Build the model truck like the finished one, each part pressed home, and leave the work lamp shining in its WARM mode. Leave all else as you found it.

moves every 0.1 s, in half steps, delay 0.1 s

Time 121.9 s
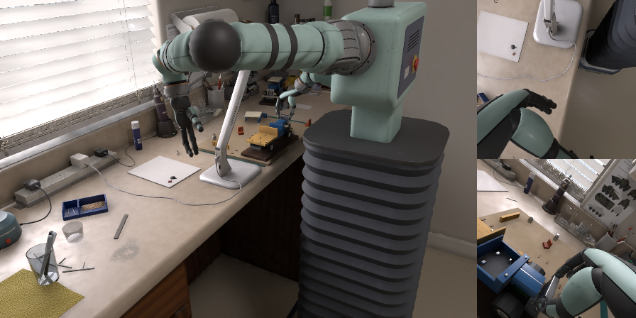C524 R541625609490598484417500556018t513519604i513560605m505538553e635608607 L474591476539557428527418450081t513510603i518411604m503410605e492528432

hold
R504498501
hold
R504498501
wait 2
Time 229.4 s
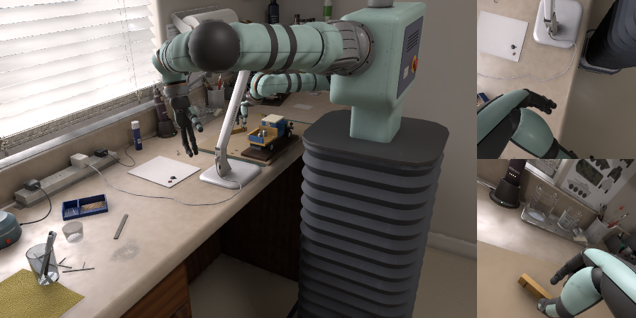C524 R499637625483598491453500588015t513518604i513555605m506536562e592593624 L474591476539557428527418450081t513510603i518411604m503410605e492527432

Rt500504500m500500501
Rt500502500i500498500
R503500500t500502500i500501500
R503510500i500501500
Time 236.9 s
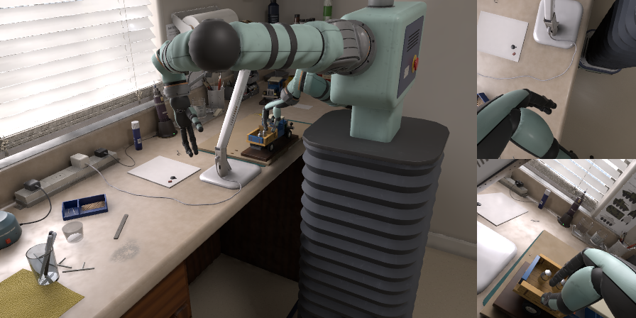C524 R524620570484597483425500567006t512526605i513552606m506536561e601608606 L474591476539557428527418450081t513510603i518411604m503410605e492527432

R434518439464534529500m500500501e472506465
R427536443464536535500e477504469
R427548449467532540500e481500476
R433558455470526543500e483500478
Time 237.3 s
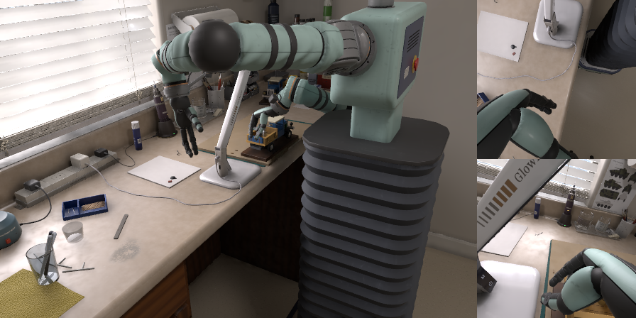C524 R506625555455582464446507584006t512526605i513552606m506536562e594610596 L474591476539557428527418450081t513510603i518411604m503410605e492527432

R447554460475518540500e485500480
R465544470484508531500
R484528482490502519500
R497510494495500509500
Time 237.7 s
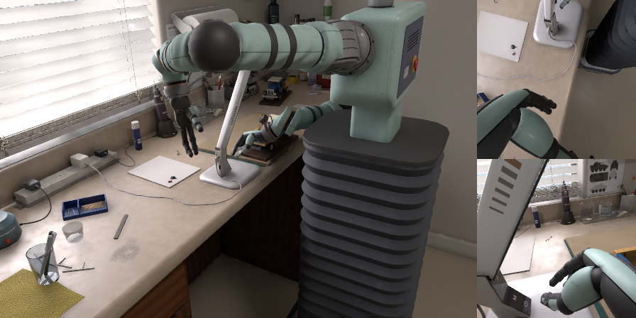C524 R495635547432561459454507588006t512526605i513552606m506536562e592610592 L474591476539557428527418450081t513510603i518411604m503410605e492527432

hold
hold
R503498500
Rt504501500i500502500m499500501
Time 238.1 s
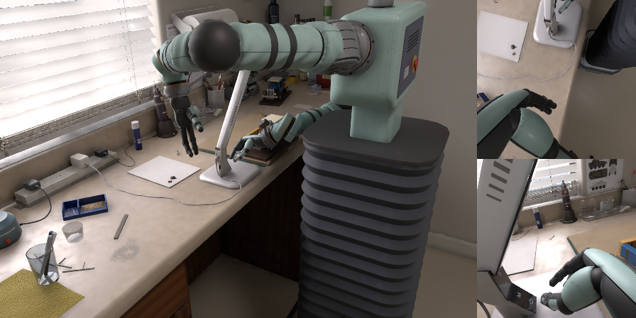C524 R495636546431559458453508588006t512526605i513552606m506536562e592610592 L474591476539557428527418450081t513510603i518411604m503410605e492527432

Rt523511497i499521500m499500512
Rt538526487i502545493m497525538
Rt538540474i506555484m498569537
Rt518546464i507544479m498585512
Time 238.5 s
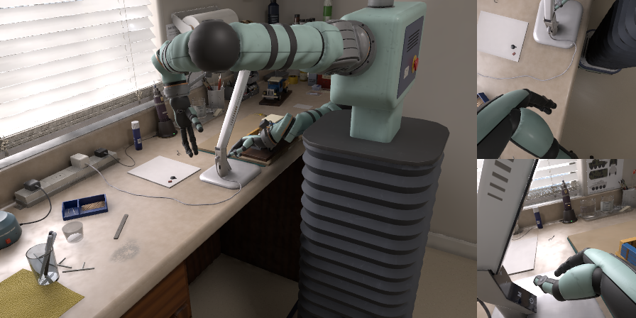C524 R494636546431559458453508588011t543541599i513583604m504545591e592610592 L474591476539557428527418450081t513510603i518411604m503410605e492527432

Rt498539468i507526482m501565488
Rt492523481i505511490m501529484
Rt494507494i502501499m501507495
Rt497494505i496482515m500484510
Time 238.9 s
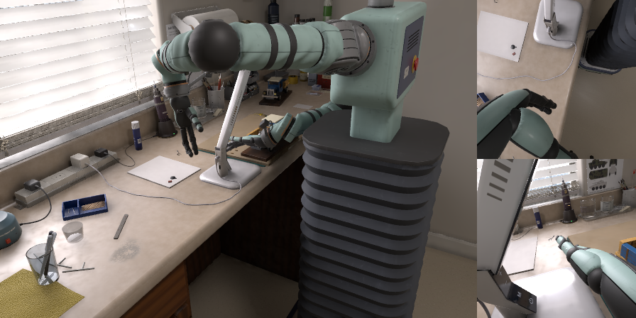C524 R494636546431559458453508588024t552585563i522618584m503623591e592610592 L474591476539557428527418450081t513510603i518411604m503410605e492527432

Rt494482511i492454524m500443513
Rt485471510i493433518m501420485
Rt475464501i498441506m502435462
Rt475468494i501465498m502469460
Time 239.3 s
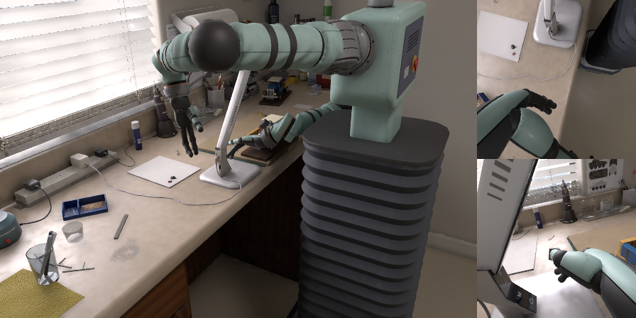C524 R494636546431559458453508588000t536559574i513555608m504544584e592610592 L474591476539557428527418450081t513510603i518411604m503410605e492527432

Rt484480495
Rt492490498i500494498
Rt496496498i500498499
R500500497i500498499
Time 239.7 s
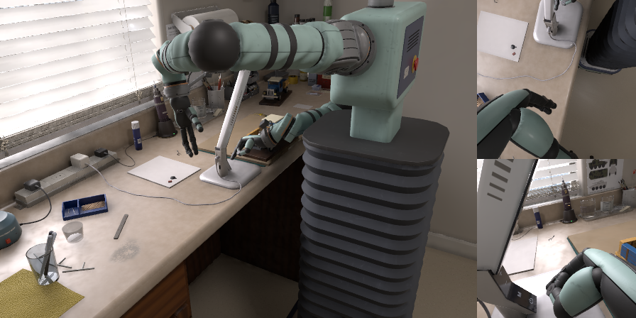C524 R494636546431559458453508588000t519538569i514541605m505536563e592610592 L474591476539557428527418450081t513510603i518411604m503410605e492527432

R496504487501502501500t498499498i500499500
R493508479i500497499
R492510476i500499500
R493508479e495502473
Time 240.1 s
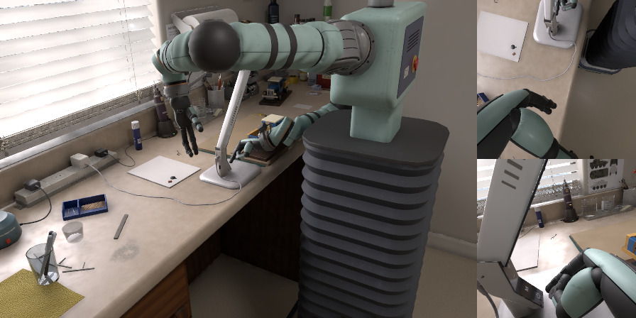C524 R493638543430559459454507589000t518537568i515539604m505536563e591610589 L474591476539557428527418450081t513510603i518411604m503410605e492527432

R494506486e499504475
R497502492e501504482
R501500496
R503498500
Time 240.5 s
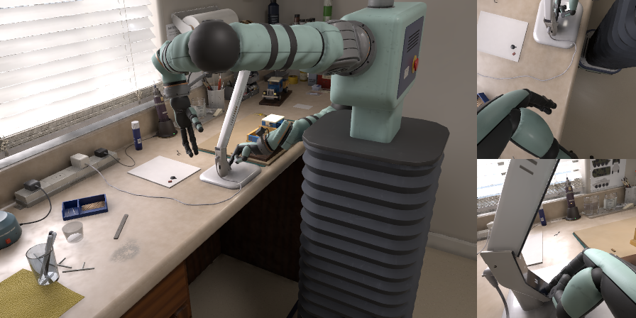C524 R491639540430559459454507589000t518537567i514540605m505536563e590611584 L475591476539557428527418450081t513510603i518411604m503410605e492528432

R506494506
R507492510
hold
hold
